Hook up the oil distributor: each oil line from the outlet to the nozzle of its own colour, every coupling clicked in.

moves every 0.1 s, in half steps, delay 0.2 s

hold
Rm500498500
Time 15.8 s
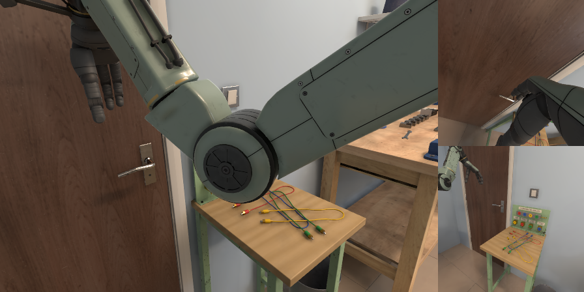C520 R439522373500600500465500594115t519487648i527625649m505626650r484626645e505530322

Ri497500500m500477498r500488501
Ri495500500m501448482r500451492
Ri493500499m502436455r502430465
Rm502454450r503441438
Rm502481465r503473445
hold
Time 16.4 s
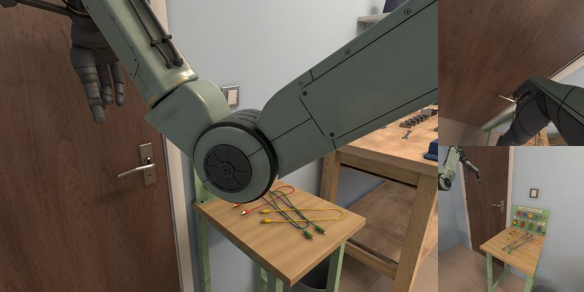C520 R439522373500600500465500594086t519487647i521622649m506562618r484562623e505530322

Rm500498492r500500491
Rm500500494
Rm500500496 B501500497
B503500490
B506500479
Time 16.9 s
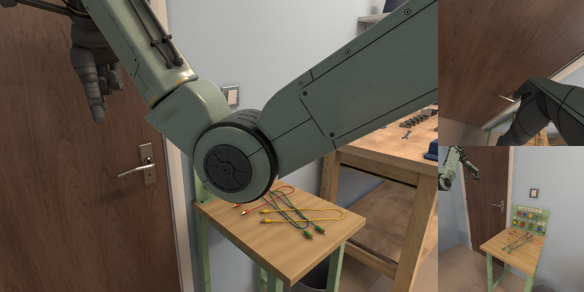C520 R439522373500600500465500594080t520487647i520621650m508552591r486548580e505530322

R501500504 B509500468
B512500459
R503500506 B515499452
B517499445
R503500503 B518499441
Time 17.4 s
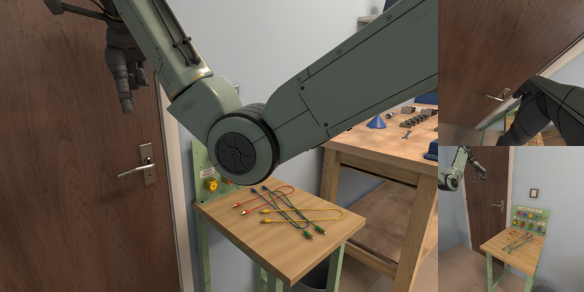C520 R450522393500600500475500597081t520487647i520621650m508553590r487548580e509530333

B518499439
B519499438
B519499438
B518499441
B516499445
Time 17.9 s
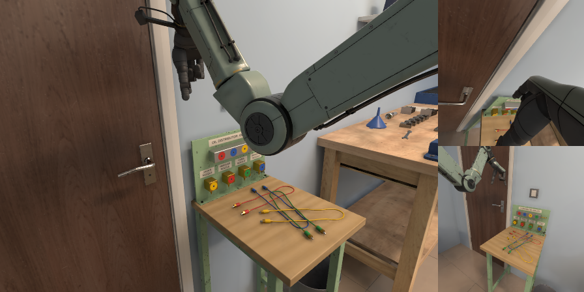C520 R480522431500600500498500600081t520487647i520621650m508553590r487548580e523530358

B515499451
B513499459
B510499468
R497500497 B507500477
B504500488
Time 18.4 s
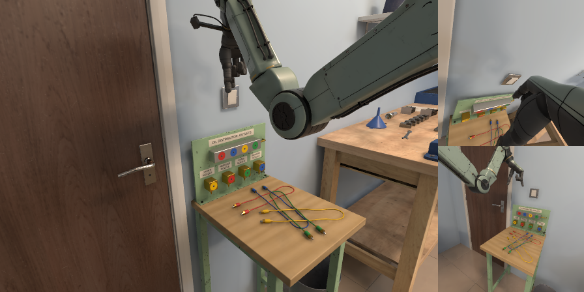C520 R510522456500600500517500599081t520487647i520621650m508553590r487548580e540530378

R496498496
hold
hold
hold
hold
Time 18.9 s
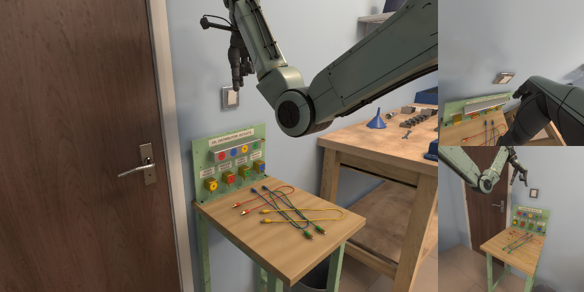C520 R515522459500600500520500598081t520487647i520621650m508553590r487548580e544530381

R504498502511502506500t500501500i500499500
R508500503521504513500t500504501i500496500
R521528508517512515500t500508501i500494500
R535562516510520513500t500510501i500494499
R540584525504524513500t500511500
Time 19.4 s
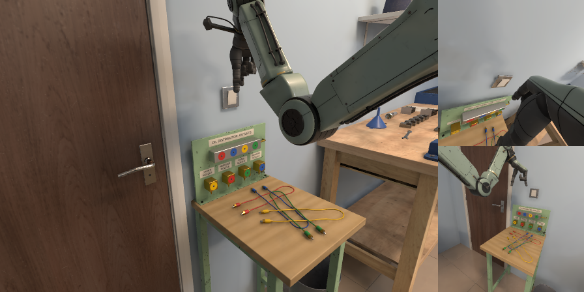C520 R516523460494599510523492597075t520489648i520614652m508553590r487548580e545534379

R542590526498526513500t500510500
R540592525497526511500t500510500i500497499
R541590522497524511500t500509499i500494500
R541590522498524510500t500510493i500491495
R541588522500526511500t501511486i500490490
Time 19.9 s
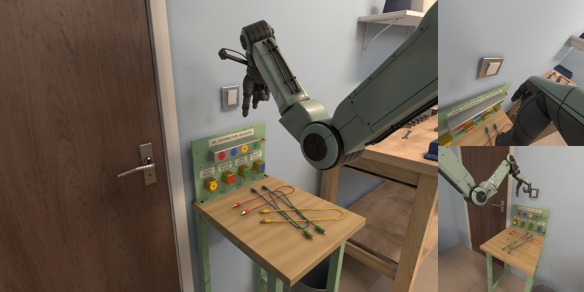C520 R527546466485598512546496589054t520506649i520607650m508553590r487548580e556545372

R542590524500526511500t501510484i501490485
R539588523501526510500t501506488i502491485
R536582521501524510500t501506493i502491491
R532570516503520509500t501508497i501491496
R527554513504516507500t501510498i501490499
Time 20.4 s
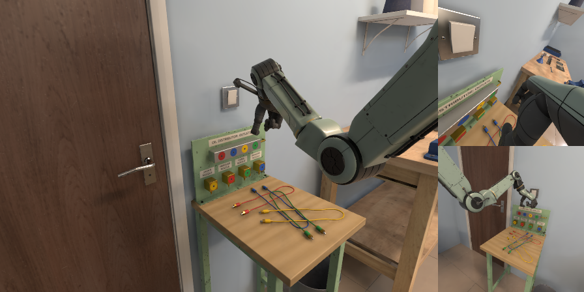C520 R537571473478596516566502575030t521522631i522590632m508553590r487548580e564551367

R518538510504512504500i501494499
R510518504t500505500i501495500
R503506500500502500500t500505500i500497500
Rt500499500
Rt500501500
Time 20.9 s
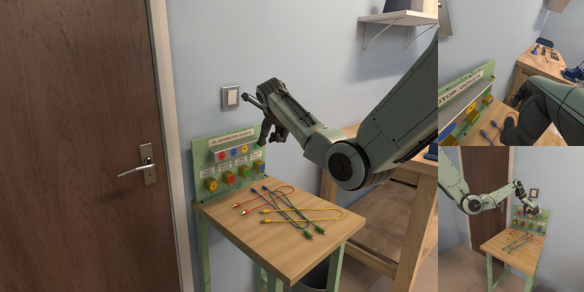C520 R542582476476595520573504568013t522533629i523579630m508553590r487548580e567554364

Rt500497500
Rt500502499i500496499m500500499r500500499
Rt500501500i500499500m500500501r500501500
Rt500501500i500499500m500500501
R501502501500502500500t500502500i500501500r500500501
R507516504501506501500i500501500
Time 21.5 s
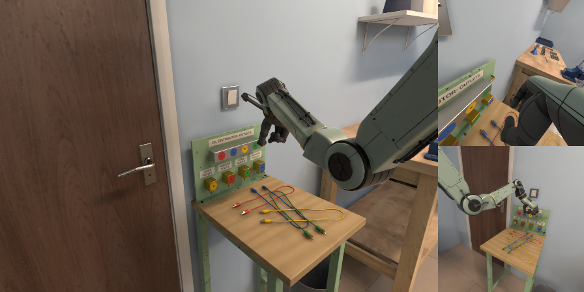C520 R542582476476595520574504568011t522534628i524576630m508552589r487548579e567554364

R515534507501510504500t500501500
R524554513501514507500m500500499
R529566516503518509500
R525568518504518507500
R518564516503514506500
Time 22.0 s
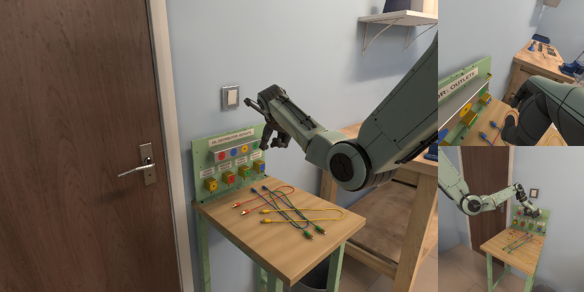C520 R545589478474594523578506562009t522536629i524577630m508552590r487548580e568554364

R508550514503508503500
R498534510501504501500
R497516506
R499504501
hold
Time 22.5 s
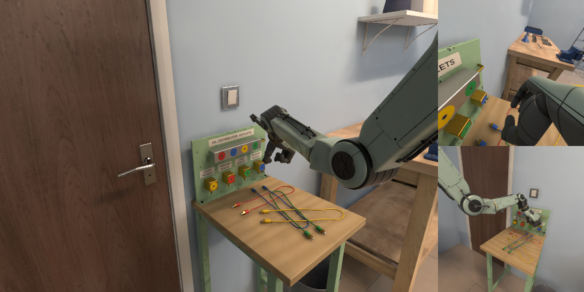C520 R549604482473592527584509554009t522536629i524577630m508552589r487548580e569553365

hold
R500502500
R500514500e500516500
R500530500e500532500
R500544500e500542500
R500552500e500542500
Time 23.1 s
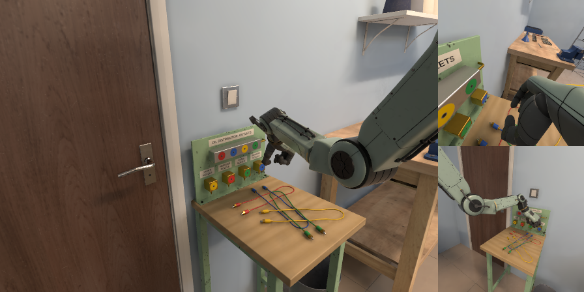C520 R549606482473592527584509553009t522536629i524577630m508552589r487548580e569554366

R500548500e500542500
R500542500e500542500
R500540500e500542500
R501542499e500542500
R500540500e500540500
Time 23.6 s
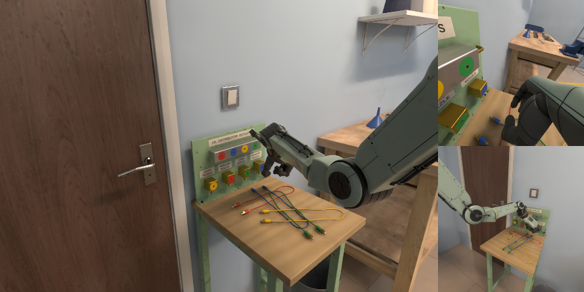C520 R549619482473592527584509553009t522536629i524577630m508552589r487548580e569566366

R500536500e500540500
R500528500e500540500
R500514500e500526500
hold
hold
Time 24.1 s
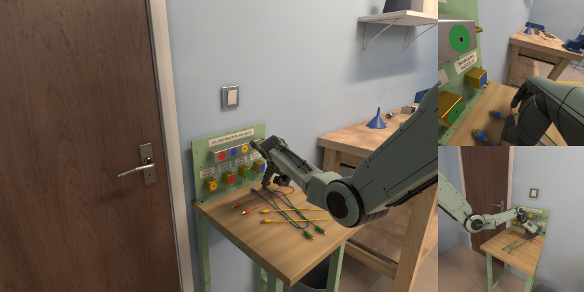C520 R549629482473592527584509553009t522536629i524577630m508552589r487548580e569577365

hold
hold
hold
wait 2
R491510511500498500500
R480522522500496500500
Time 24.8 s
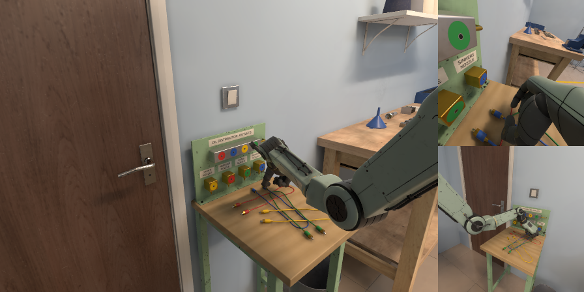C520 R549629482473592527584509553009t522536629i524577630m508552589r487548580e569578366

R477530525500494500500
R483532519
R491528511
R496524504
R499514501
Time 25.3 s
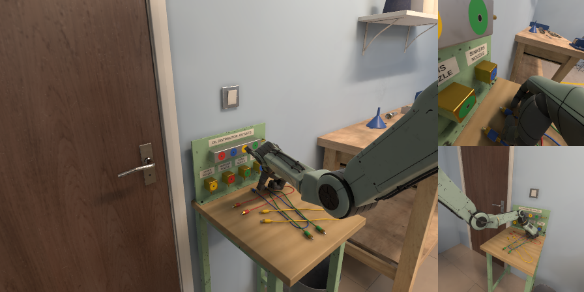C520 R544636487472592526582509556009t522536629i524577630m508552589r487548580e567574371

hold
hold
hold
Ri499501502
hold
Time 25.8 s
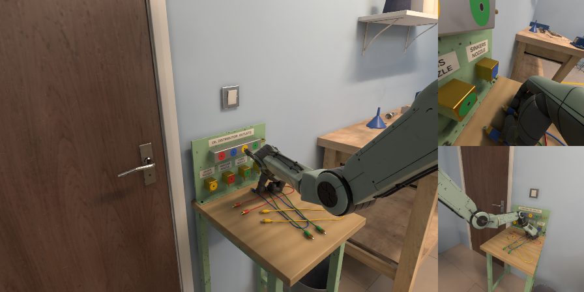C520 R544638488472592527582509556009t522536629i524576629m508552589r487548580e566573372

hold
hold
R500504497t500501500i500499501
R501500499t500505500i500495500
Ri501495500
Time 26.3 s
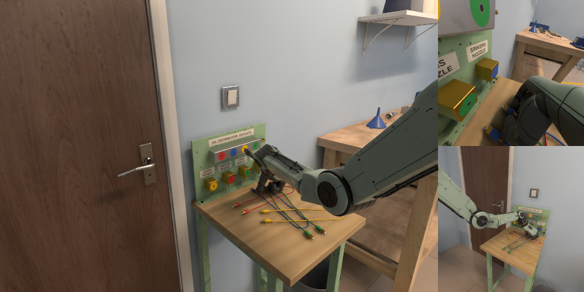C520 R544638488472592527582508556009t522536629i524576630m508552589r487548580e566573372

Ri501495500
R499500499i501495500
Rt500497500i500499500
R500500500t501503498i501495497m500500499r500500498
Rt501509496i501491495m500500496r500500496
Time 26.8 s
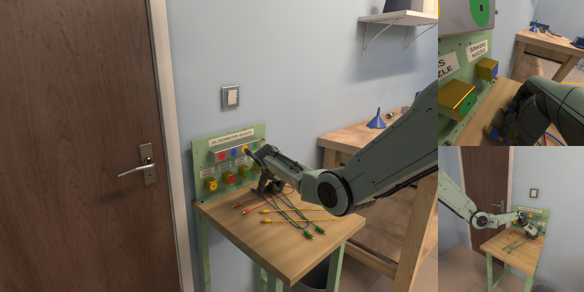C520 R544638488472592526582509556002t522540629i525570631m508552589r487548580e566573372

Rt501512495i502489495
Rm500500496r500500496
Rm500500496r500500497
Rt502510496i502490495m500500496r500500497
Ri501490495m500500496r500501497
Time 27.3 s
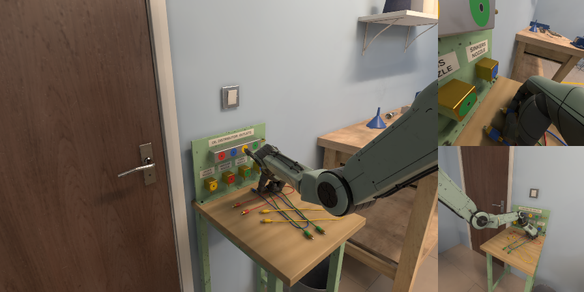C520 R544638488472592526582509556000t522541628i525567630m508552584r487548575e566573372

Rm500500496r500501497
hold
Rm500501497r500501497
R500498500
R500480500
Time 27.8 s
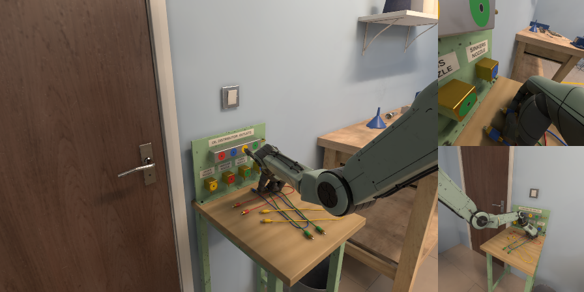C520 R544638488472592526582509556000t522541628i525567630m508552578r487550571e566573372

R504456502m500501499r500501498
R518434507496500504500
R532424516491502508500
R542442535488504511500
R540472548487506515500
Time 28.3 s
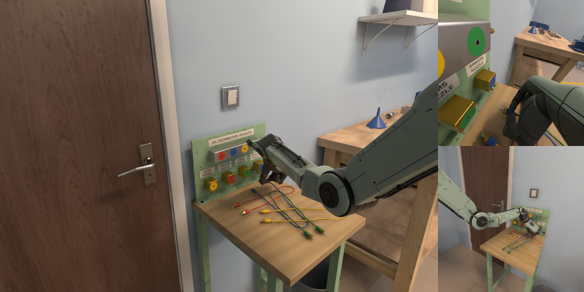C520 R547627489470592525582512556000t522541628i525567630m508554576r486551567e567574372

R516494548491504511500
R492504538
R487504518
R493500504
R500500500500500500500
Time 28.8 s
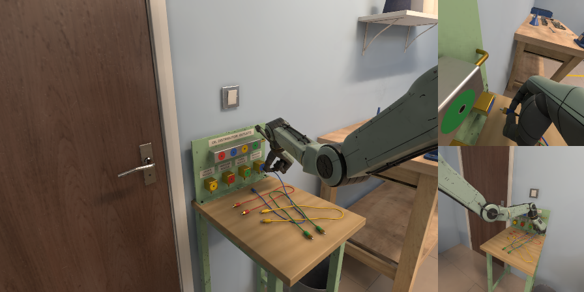C520 R551622499463591519582523552000t522541628i525567630m508554576r486551567e570563385

hold
hold
hold
R499500499
hold
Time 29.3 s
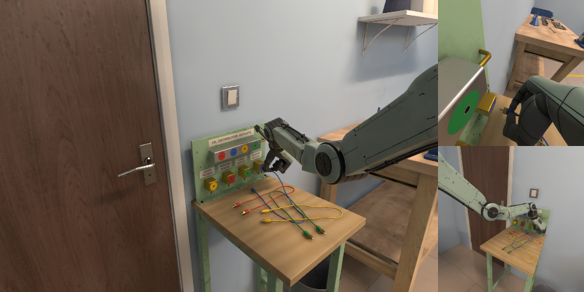C520 R551622499463591519582523552000t522541628i525567630m508554576r486551567e569562386

R500500500
R496500507501498501500
R490502513
R491500514503498500500
R491498511
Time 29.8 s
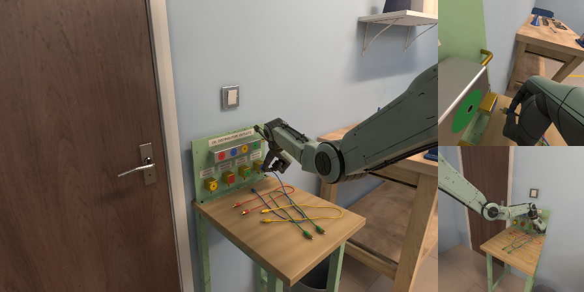C520 R550622500463591519582523553000t522541628i525567630m508554576r486551567e569562386

R494500508
R496500507
R494498508t501510495i502490494r500501500
R494498508
R493498507
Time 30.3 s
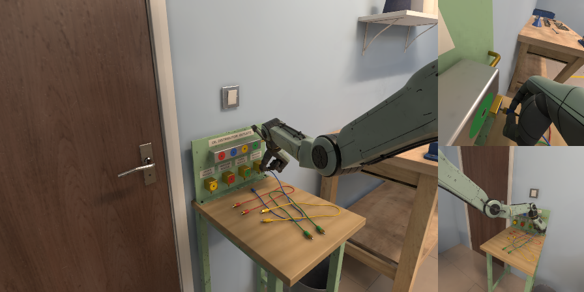C520 R548622503463591520582522553000t522541628i525567630m508554576r486551567e568559388

R490498507
hold
hold
hold
hold
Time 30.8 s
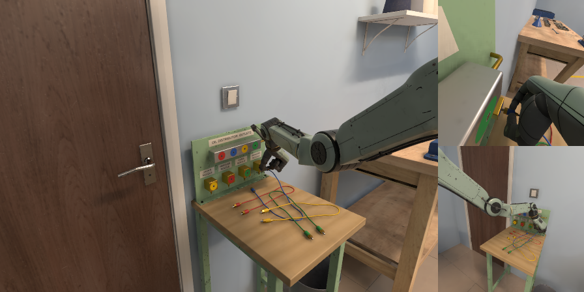C520 R548622504463591520582522553000t520542628i525568630m508554576r486552567e567557390

hold
R490498504t503512495i503487493
R489496503t504520489i504480487m500499501r500499501
Rt505525486i504475483
R487496504t505524485i503475481m500500499
R487496504t506525485i504474481
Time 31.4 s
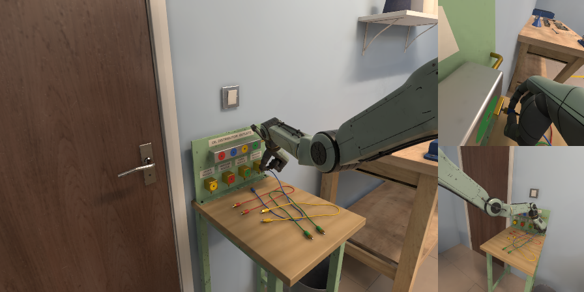C520 R547622504463591520582522553000t520543628i526568631m508554577r486552568e567557390

R484496507i505473481r500501499
R480496511
R474494516
R470492518
R467490518
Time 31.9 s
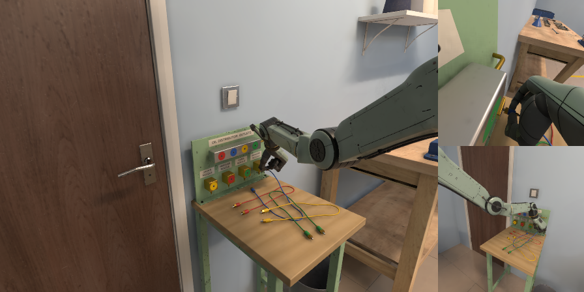C520 R547622504463591520582522552000t519544628i525568631m508554575r486552567e566555391

R470490518
R471492514
hold
hold
R480494505
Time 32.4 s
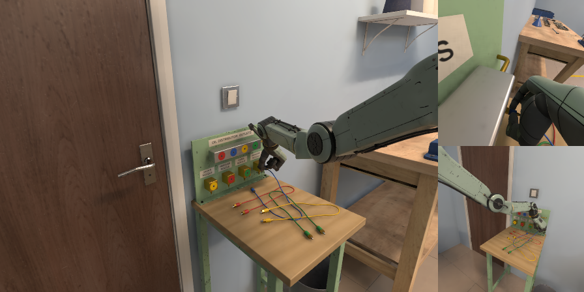C520 R545622506463591520583522552000t517545627i524569632m508554575r486552567e565552393

R484496501
R492496497
R496498496
R494498494
R494498494
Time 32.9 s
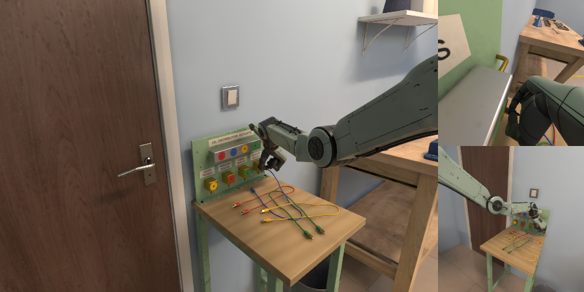C520 R546622505463591520582522552000t518544628i525569632m508554575r486552567e566554392

R497498494
hold
hold
R496498496t505519488i504479486
R494498497t501507497i501492496
Rt500499500i500500501
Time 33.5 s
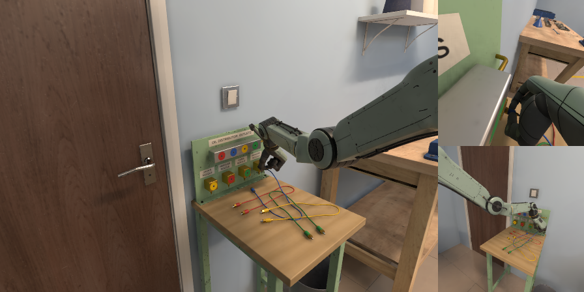C520 R546622505463591520582522553000t519544628i525568632m508554575r486552567e566555391

Ri500501500
R494502497t500499500
R496500496t500499500i500500499
R503482486t500496500i500501499
R506466472t501493500i499506498m500499504r500498503
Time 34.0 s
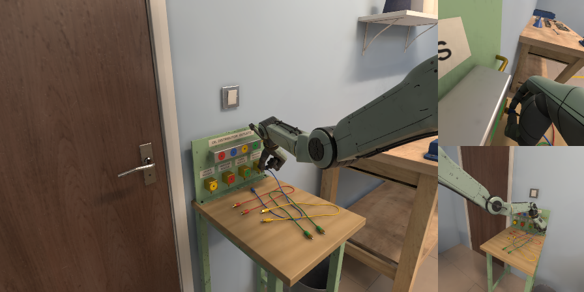C520 R546621505463591520582522553001t519543628i524571632m508554575r486552567e566555391

R500464453503498494500t502494500i499506497m500498508r500497507
R487470440507498490500t502497501i499504499m500499510r500497508
R477488430507498487500t502499501i500501500m500500508r500498507
R469514422510498485500i500499500m500500506r500500505
R462540420512498483500r500500504
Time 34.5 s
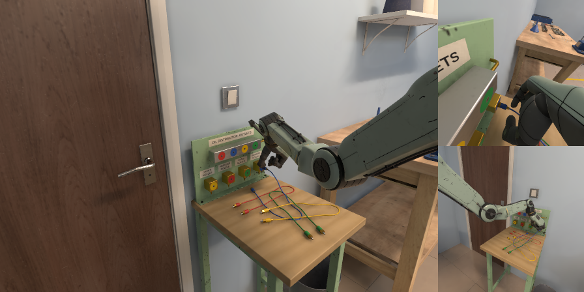C520 R545614496466591522582517555010t521536628i523578630m508552583r487549574e567566381

R463558430510500485500i500499500m500500502
R471562450507500487500
R482556478
R490540498
R496518501500500500500
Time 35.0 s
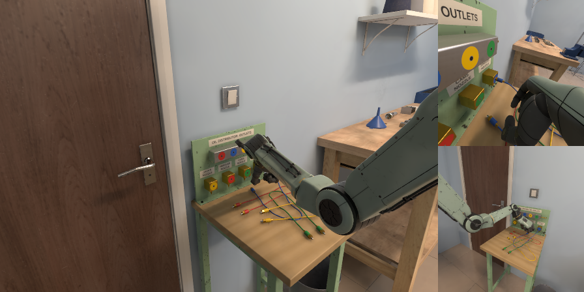C520 R537625478478593531583501556010t522536629i523577630m508552589r487548579e564579362

hold
hold
hold
hold
R490510515500498500500
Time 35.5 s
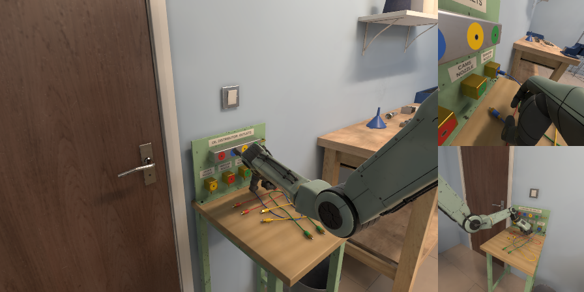C520 R536630477479593531583500556010t522536629i523577630m508552589r487548579e563579362

R480518528500496500500
R477524531
R481526526500498500500
R488526517
R496522507
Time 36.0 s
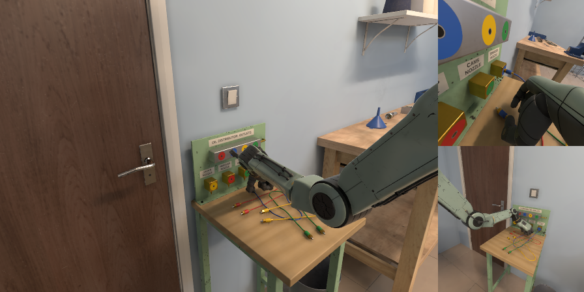C520 R532633482479593530582500558010t522536629i523577630m508552589r487548579e560575367

R499514501
hold
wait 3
Rt500502500i500497500
Rt500502499i500497499
Rt501510496i502490496m500500497r500500497
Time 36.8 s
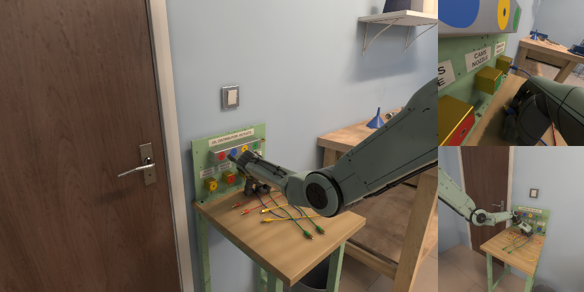C520 R531638484478593530581500558009t522536629i523577630m508552589r487548579e559572370

Rt502517492i503484492m500500496r500500496
Rt502517492i503484492m500500496
Rt502511496i502490496m500500496r500500497
Rt501507498i501494498m500500496r500500497
Rt500502500i500497499m500500496r500500497
